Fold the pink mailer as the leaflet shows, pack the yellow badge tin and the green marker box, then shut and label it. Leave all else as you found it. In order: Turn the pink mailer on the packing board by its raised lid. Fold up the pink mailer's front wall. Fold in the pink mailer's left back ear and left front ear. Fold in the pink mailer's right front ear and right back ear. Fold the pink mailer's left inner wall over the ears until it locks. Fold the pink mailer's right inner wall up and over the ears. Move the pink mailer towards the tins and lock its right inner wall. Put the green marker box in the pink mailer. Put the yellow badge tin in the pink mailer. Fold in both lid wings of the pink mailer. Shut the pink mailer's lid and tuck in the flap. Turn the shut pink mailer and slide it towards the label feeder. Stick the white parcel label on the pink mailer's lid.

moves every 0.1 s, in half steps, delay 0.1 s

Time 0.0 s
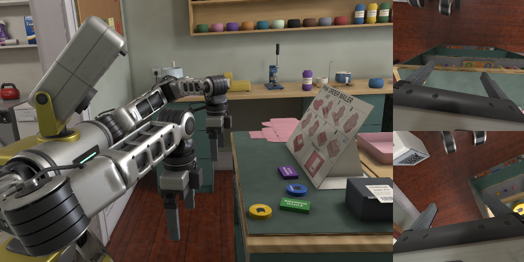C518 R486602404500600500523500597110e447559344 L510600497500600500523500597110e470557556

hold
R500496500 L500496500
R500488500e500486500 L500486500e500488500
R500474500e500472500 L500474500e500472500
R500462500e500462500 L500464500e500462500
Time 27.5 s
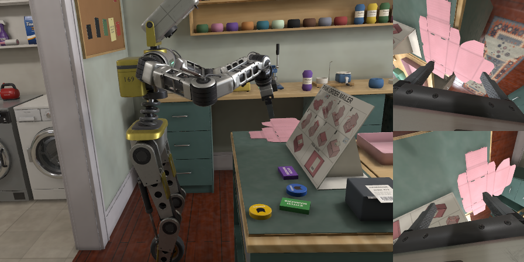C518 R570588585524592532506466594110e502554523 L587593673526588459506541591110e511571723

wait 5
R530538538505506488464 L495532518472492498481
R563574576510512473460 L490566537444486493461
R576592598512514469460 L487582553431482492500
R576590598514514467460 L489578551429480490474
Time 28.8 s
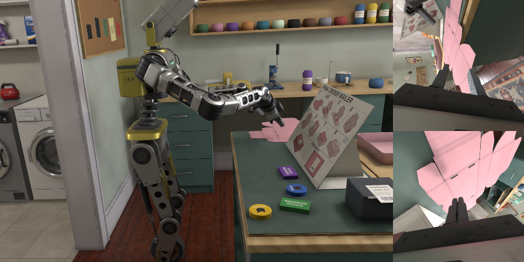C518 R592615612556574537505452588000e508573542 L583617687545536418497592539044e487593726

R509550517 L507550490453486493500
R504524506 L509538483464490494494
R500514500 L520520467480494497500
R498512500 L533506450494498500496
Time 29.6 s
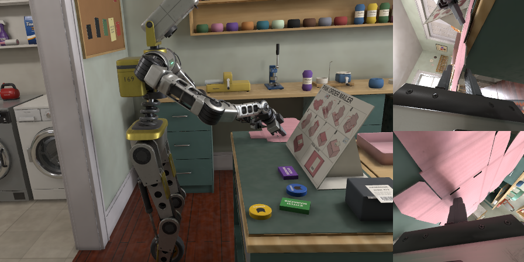C518 R595627617560571538504450587000e508578549 L592629674556500417500600500030e499597705

L508500494
L502502498500500500469
hold
hold
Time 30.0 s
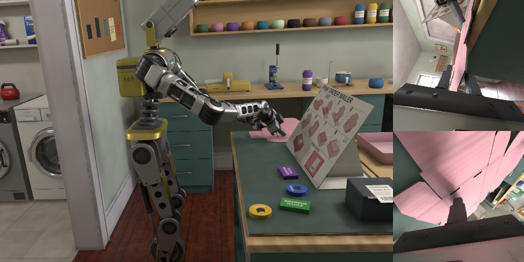C518 R595627617560571538504450587000e508578549 L594629672556500417500600500019e501596703

hold
hold
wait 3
L504484498514500499500
L504470494528500498500
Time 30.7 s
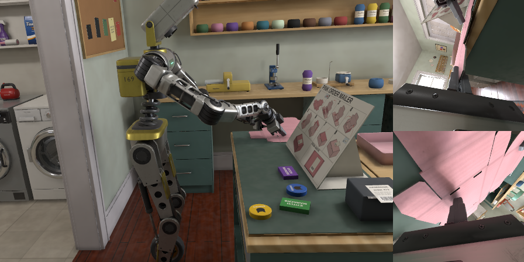C518 R595627617560571538504450587000e508578549 L594629672556500417500600500002e501596703

L501462488534498498500
L501460484538498498500
R498508500 L503446476550500497500
L502436466562500496500
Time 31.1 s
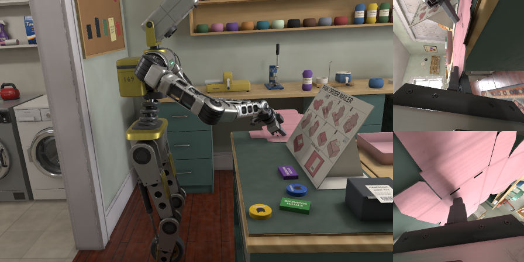C518 R595627617560571537504451587000e508578549 L594622671556521420501597526002e492599711

L499436450568502496500
L498442440570502496500
L498452436568502498500
L498458436564502498500
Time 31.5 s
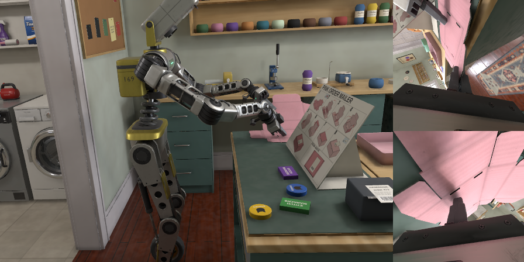C518 R595627616560571537504451587000e508578549 L594608662558557441503571571002e496590722

L498470438560500498500
L499480442554500499500
L499486450544502499500
R498504500 L500490462536502500500
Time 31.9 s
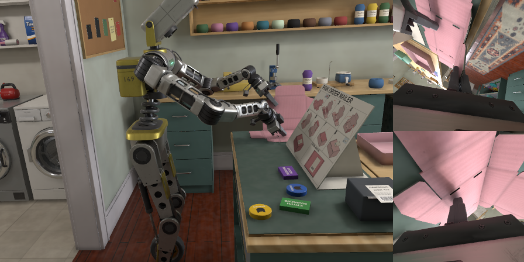C518 R595627616560571537504451587000e508578549 L593600650560576473504530595002e511582712

R497478484 L501498486520500501500
R494450464 L503506510
R484440459498498498500 L503510522
R468450464496496494510 L497508522502500502500
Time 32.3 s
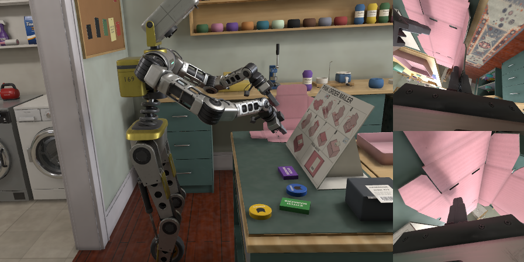C518 R594622613560571537504451587000e507576545 L593599647560578485505515599002e515579706

R448470467489492487507 L481502519
R428488472485488479503 L465494516504502502500
R417496479483486477500 L453492515504504502500
R411498481483486477506e443506445 L447494513502506502500
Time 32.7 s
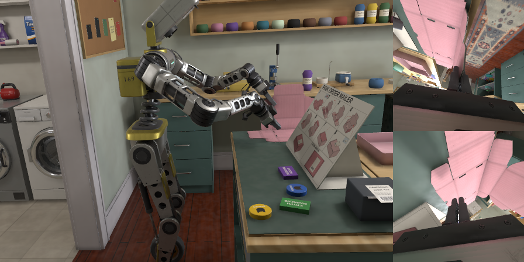C518 R583614605564568536494458590005e500575532 L589599651560578485505515599002e512580711

R407500484482484475500e439504448 L443498515500508502500
R405500484482484475503e437504454 L441500516500508502500
R405496486482484475500 L437500518502510502500
R405496486480484475504 L437500520502512502500
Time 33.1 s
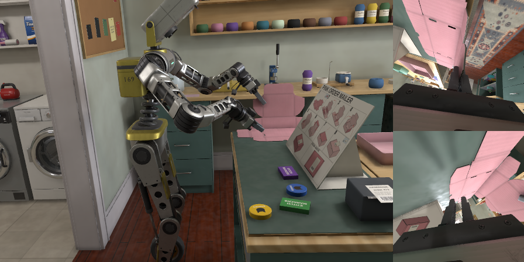C518 R563614601572560535477473594014e486576520 L577598654559578482510515598002e507582719

R403494488480486475500 L437502522502514502500e463492550
R405496490482486475503 L437502522502516502500e461486554
R416498495480484473500 L439502524502520502500
R428498502476482469504 L443502523502524502500
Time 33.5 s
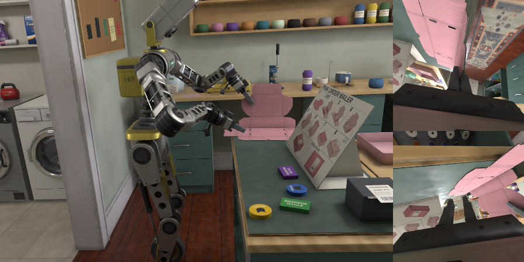C518 R541613598579550535463492593021e471576512 L563598659557579477520514597003e498581729

R447498513474478464500 L453502523500530502500
R463498522470474460503 L463502522500534500500
R472502528467474458500e488516507 L477500517502540500500
R470504534469476458503e495520510 L491500511502546500500
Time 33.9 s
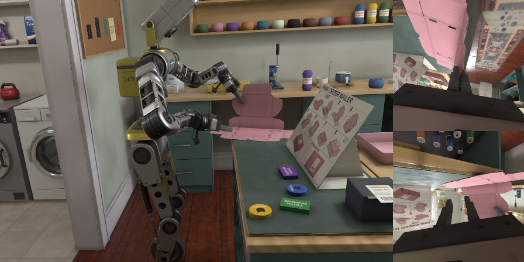C518 R528612601584536540450522584028e462577511 L552598664551579465540515590002e488575742

R470504534471476458500 L510500499502550500500
R470506534472476460503 L523502489502552500500
R476508535472476462500 L533502476502554500500
R482510537472476462500 L538500470502554500500
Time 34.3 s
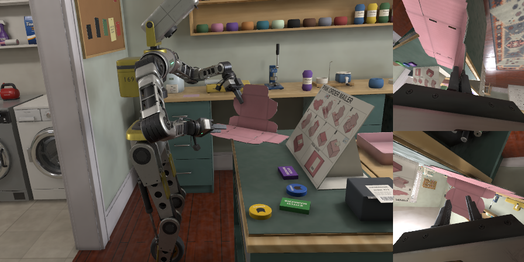C518 R522614608585519550449556565034e460581513 L553598664535579449570514570002e488571744

R486512537472478464500 L542500461502552500500
R486512537474478465500 L541500453502550498500
R486512539476478465500 L539502450502548498500
R484514539476480467500 L537504448502544498500
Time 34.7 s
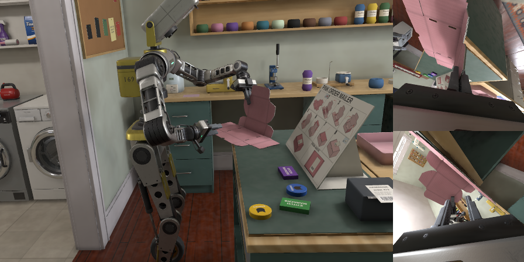C518 R518616616579508561459581542034e461585517 L562598655512579440592515537002e502573732

R480514537476482469500 L533504448500540498500
R478516535478482471500 L527506448502536498500
R480518533480484473500e519510515 L525508452502530498500
R480518531480484475500 L522508459500526498500
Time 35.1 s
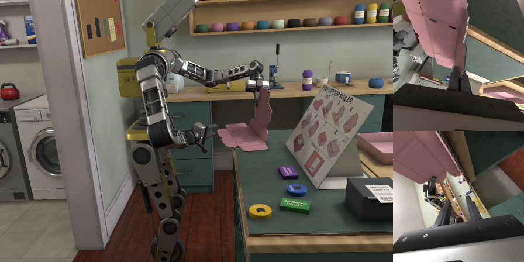C518 R514619625570502571476595521034e464589520 L569599644492579439599514506002e515572716

R482518527483484477500 L511508475502516500500
R481518525485486479500
R483518521485488481500
R485514519487490485500
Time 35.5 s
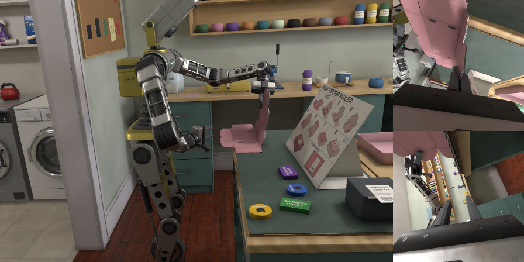C518 R510623631562500579492600506034e467591524 L572599638485579440599514494002e520569707

R491508511493494490500
hold
hold
R500500500
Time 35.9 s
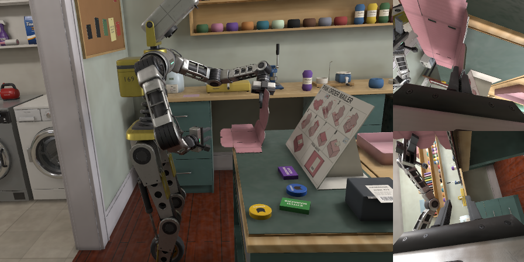C518 R507625634558500582500600500034e468592525 L572599638485579440599514494002e520569707

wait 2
R529512486500518500500
R556522473500538500500
R560518458500544500500
R553508447500542500496
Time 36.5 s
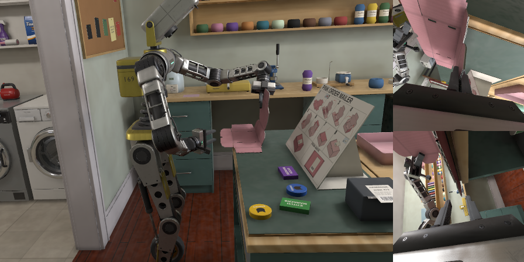C518 R515628630571500570500600500034e466595527 L572599638485579440599514494002e520569707

R546504439500540500500
R540502437500540500500
R531500446500532502500
R520500461500522502500
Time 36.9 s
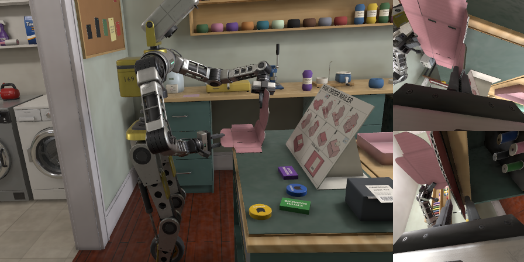C518 R525629617589500546500600500030e460597529 L572599638485579440599514494002e520569707

R511500479500512500500
R504500494500504500470
R500500500500502500500
hold
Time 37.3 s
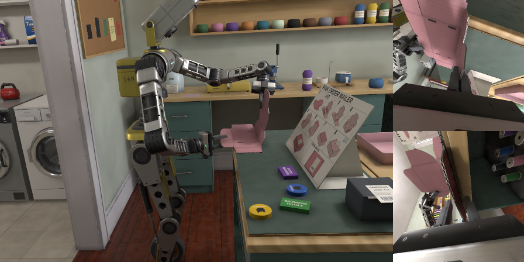C518 R527629613592500539500600500016e458598529 L572599638485579440599514494002e520569707

hold
hold
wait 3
L474506502501498482500
L446504503500498464500
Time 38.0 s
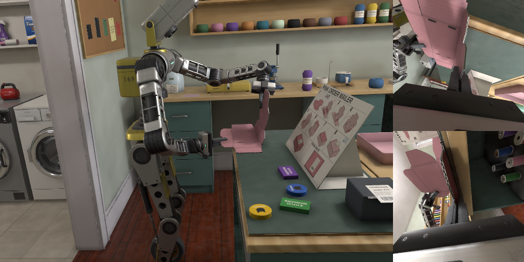C518 R527629613592501538499600500003e458598529 L572599638486579440599513494002e520569707

L430508506499500456500
L424520507499500450500
L422530507499500442500
L424542507499500442500
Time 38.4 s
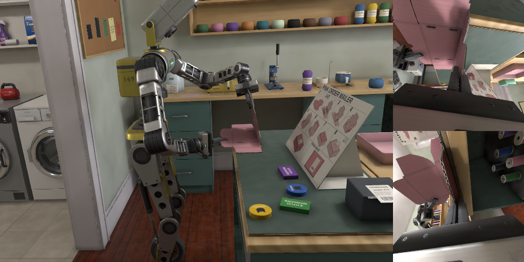C518 R527629613592501538499600500003e458598529 L558599639518577439596473495002e507576724

L432550506499500444500
L446550505499500450500
L460548504500500460500
L480534503501500480500
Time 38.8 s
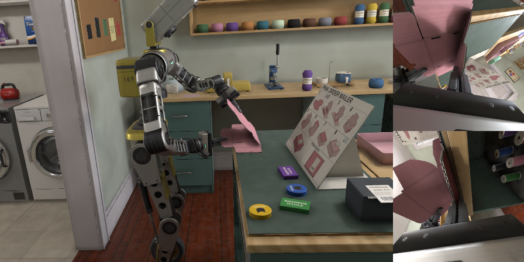C518 R527629613592500538500600500003e458598529 L544605639549560437575434496002e487582737

L498520502
L526500500504500528500
L552484499503500554500
L572480500506498566500
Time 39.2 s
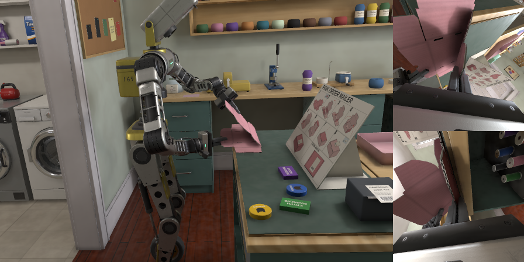C518 R527629613593500538500600500003e458598529 L545605639545563437579439495002e485583738

R500502500500498502500 L578484499506498572500
R502498498501498520500e503488484 L578496499506498570500
R504492498503498544500 L574508500506498566500
R504488498503500556500 L560514500505498556500
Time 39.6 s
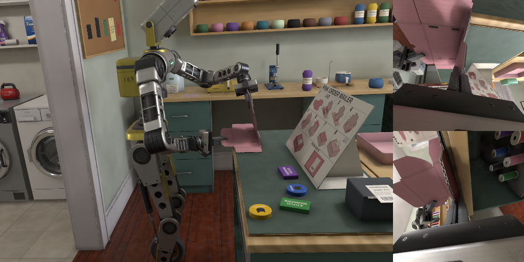C518 R527628613592510538489599500003e458597528 L561597638508578438599485493002e507574725

R506490500503500558500e529474476 L546518501507498544500
R508492500503500558500e549472481 L526516502506498530500
R508494502503502558500e559470488 L510516503
R510494501504502560500 L500514504502500504538
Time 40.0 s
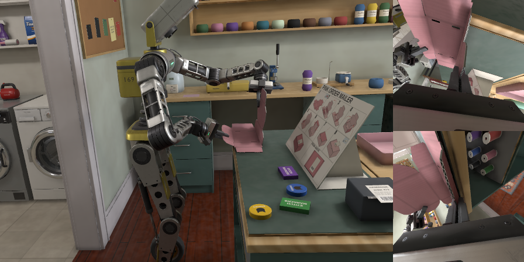C518 R528625612580546540449586503003e464591522 L570597638486579440599513494002e519569711

R512496501504502560500
R512496501502502560500 L501510514
R512496499502500564500 L503496554
R512496497502500566500 L506494594500494500500
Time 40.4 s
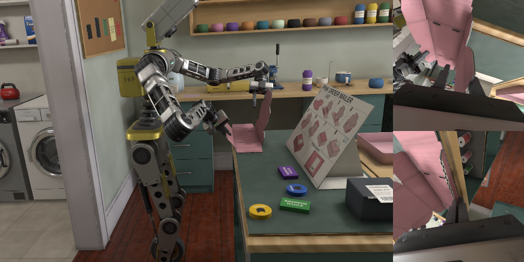C518 R530623613552575541417556504003e478583521 L570599640485579441599514493040e519569711

R514498499502502564500 L514506605496482500500
R512502499502502560500 L519524587494470502491
R512504499501502556500 L525550543492458502500
R510504499501502552500 L528572500490454503479
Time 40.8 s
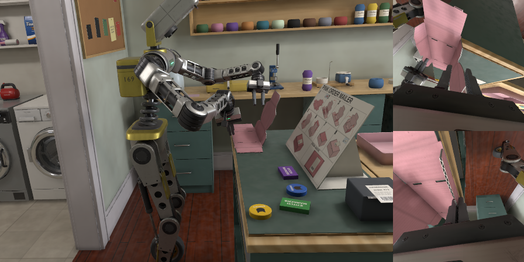C518 R533622612514589543401513505003e491575524 L573602660495577436598515510031e512570723

R508506500501502548500 L522580469492464500500
R508508500501502542500 L513576451496480500490
R506508500500502536500 L503566452498492500500
R504506500502502526500 L500552464
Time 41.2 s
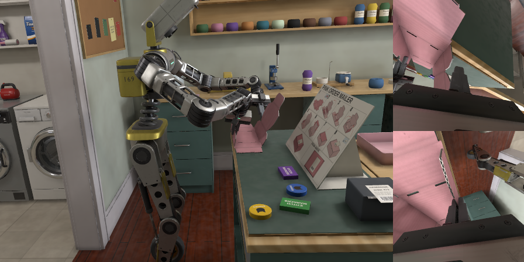C518 R535622612483588545402479505003e499574530 L577619653509574433594517531000e507579722

R498506500500502498500 L499528482
R492506500498502472500
R488504501498502462500
R488504501498500466500
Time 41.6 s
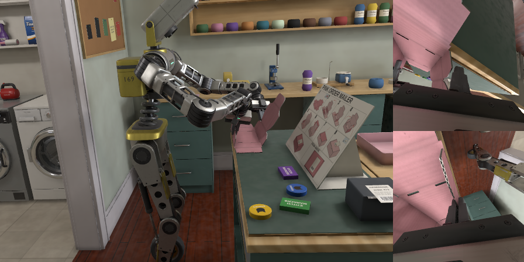C518 R535621612490589545401487505003e499574530 L577624649509573433594517531000e507582718

R492506500499500480500
hold
R498506500500500500500
hold
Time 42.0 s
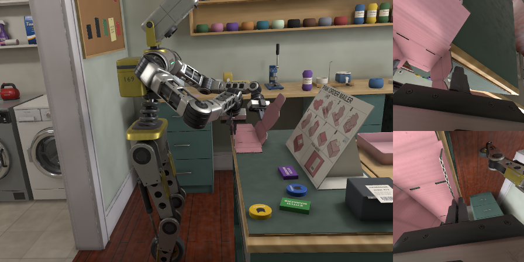C518 R534621612502590544400500505003e495574527 L577624649509573433594517531000e507582718

hold
L481500513506500494500
L461500524513498485500
L451492521519498477500
L448482505524500470500
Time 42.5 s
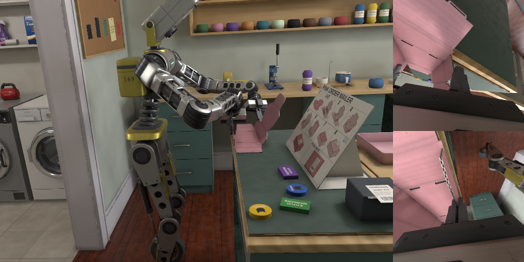C518 R534621612502590544400500505003e495574527 L573624652514576437594510532000e503582724

L451478483532500466500
L460478464536498466500
L475482451534496472500
L489488445531494476500
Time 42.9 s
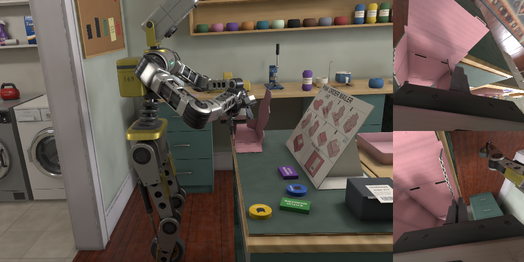C518 R534621612502590544400500505003e495574527 L562620650534583456592479532000e498581730

L503496446527494478500
L511504451521494483500
L520512461515496487500
L524520469511498489500
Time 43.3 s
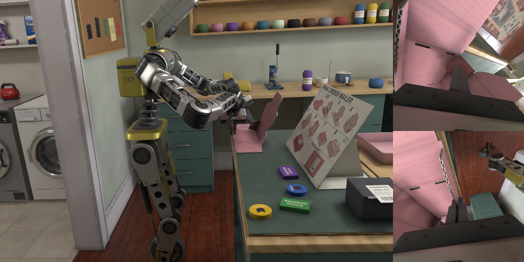C518 R534621612502590544400500505003e495574527 L562619638549583475586458530000e505585717

L523520477508498492500
L513508483506498494500
L480470497
L443434513498500502500
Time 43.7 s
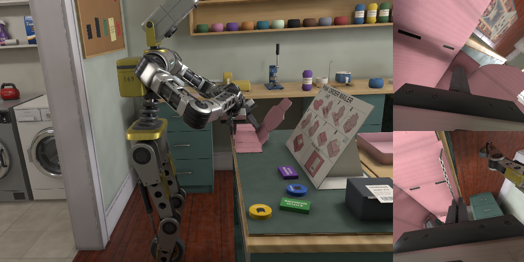C518 R534621612502590544400500505003e495574527 L566622633555581481582450528000e508586709

L418440537491502517500e487482553
L407468554482502533500e468484576
L402492564477502543500e447484589
L400504566473502550500
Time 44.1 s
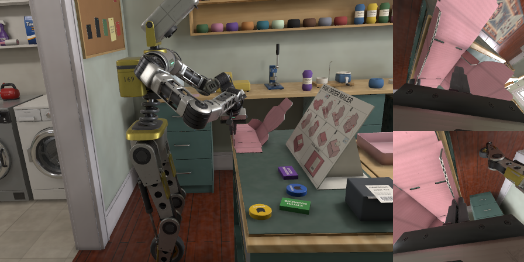C518 R534621612502590544400500505003e495574527 L550611640545586475587462531000e505583720

L413518557475502546500
L433532544480502535500
L459546524489502521500
L487554509
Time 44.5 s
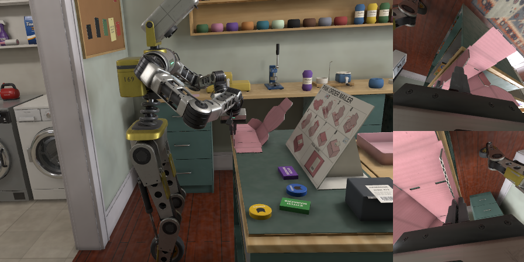C518 R534621612502590544400500505003e495574527 L531614652517590459594497533000e490579737

L518536507
L545512511
L558498501
L559498484502500502500
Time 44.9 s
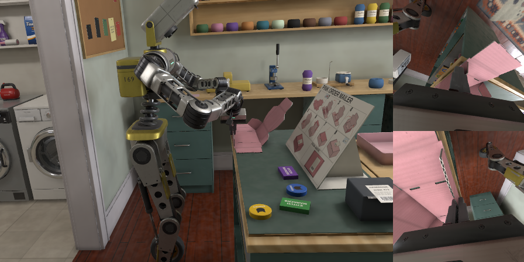C518 R534621612502590544400500505003e495574527 L534622654514589458595501533000e488580738

L552500467511500509500
L539500454519500517500
L519498445523502519500
L499498442521502517500
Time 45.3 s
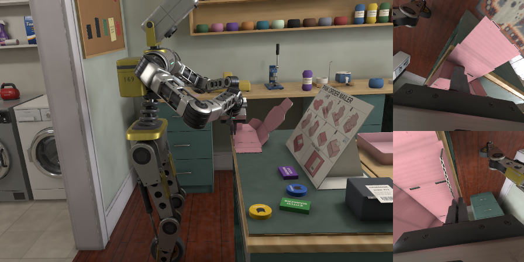C518 R534621612503590544400500506003e495574527 L545622648507593464594505532000e501583725

L483500451513500513500
L472500462505500510500
L470502472500500508500
R498506500500500500500 L477494479
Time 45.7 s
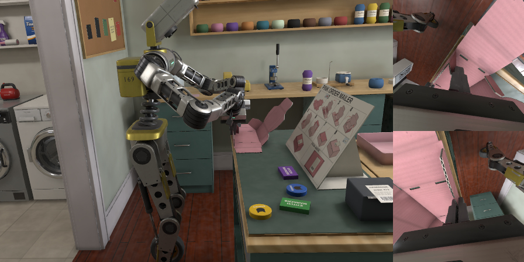C518 R534621612503590544400500505003e495574527 L542621637496597475594512532000e509583712

L494460494500500502500
L515430511502504500510
L542442528513522491509
L560472538527540480516
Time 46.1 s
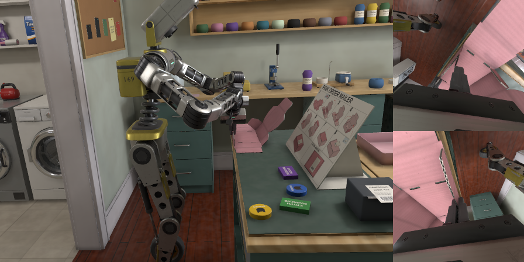C518 R534621612503590544400501505003e495574527 L541613635495597475594513531000e512581710

L569492540531546476500
L568498538531544476500
L546500525519530485500
L519500509508512494500
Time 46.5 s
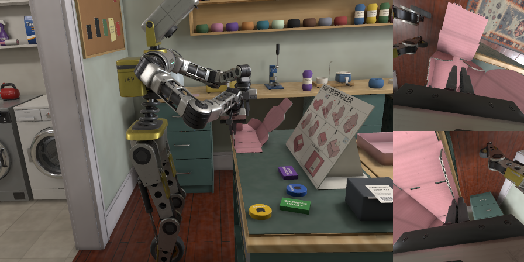C518 R534621612503590544400501505003e495574527 L555610644506600496600494501016e519571708

hold
L500502500
hold
hold
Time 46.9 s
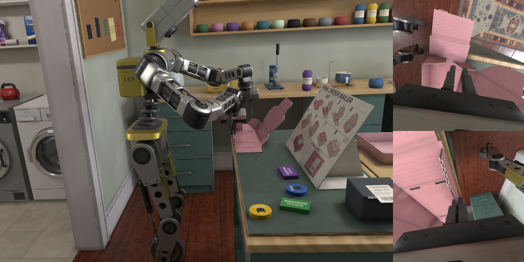C518 R534621612503590544400501505003e495574527 L557610645509600499600491495016e520570708

L510506499
L520510499
L524510499
L522512499500498500500
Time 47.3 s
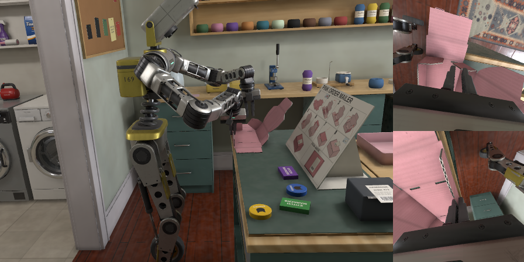C518 R534621612503590544400501505003e495574527 L560611645509600499600491495016e520570707

L512512499
L502512500
L492510498
L482506499
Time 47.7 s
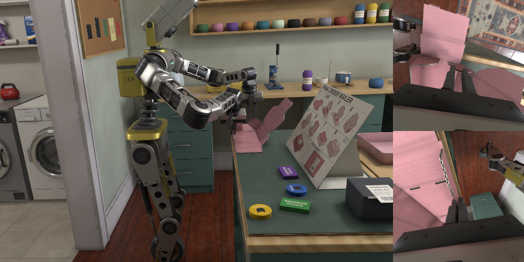C518 R534621612503590544400501505003e495574527 L562614645508600500600492496016e520570706

L474504498
L474506498
L474510498
L472512498
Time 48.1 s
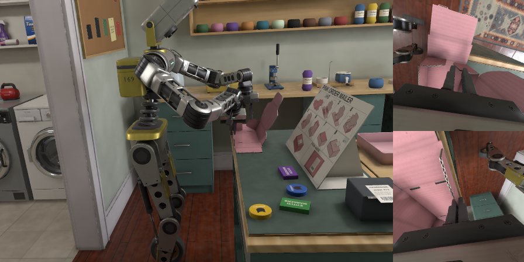C518 R534621612503590544400501505003e495574527 L556615644509600499600491496016e519572707

L474514498
L480516499
L486514499
L492512498
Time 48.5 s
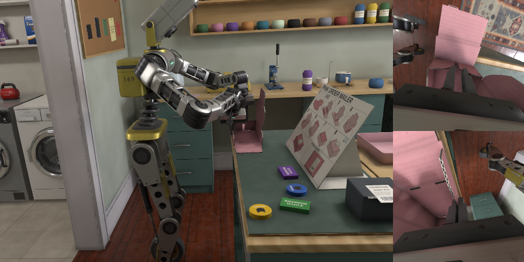C518 R534621612503590544400501505003e495574527 L551617644509600500600491496016e517574709

hold
hold
hold
R498506500500502502521
hold
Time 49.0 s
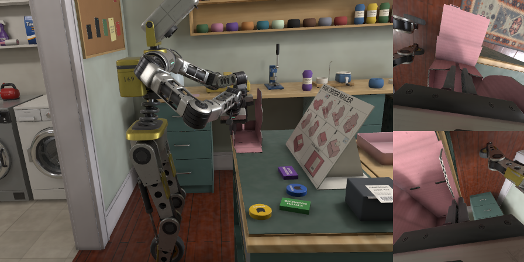C518 R534621612503590544400500505003e495574527 L551617644509600499600491496015e517575709

hold
hold
R500494496
R495462476
